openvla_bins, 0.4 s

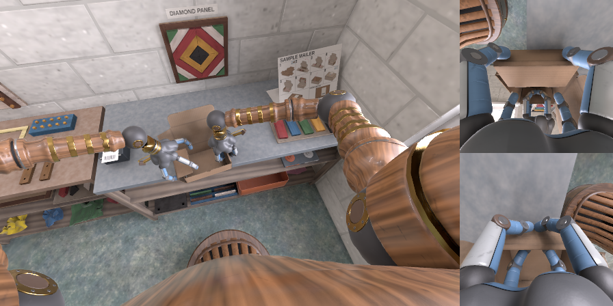R -25 7 972, 9 47 88, -42 81 -40, 16, tips 0 -21 174, 14 -7 172, -4 15 171, -15 5 170. L -227 43 890, 38 35 86, -84 -25 48, 139, tips 0 80 179, 79 0 179, 0 -79 179, -78 0 179. Base. Camera 1693, 0 -50 -86

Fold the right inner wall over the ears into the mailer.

128 128 128 128 128 128 2 128 128 128 128 129 129 127 128 127 128 128 128 127 127 126 129 129 127 179 128 127 128 128 128 128 128 129 128 129 128 128 128 128 128
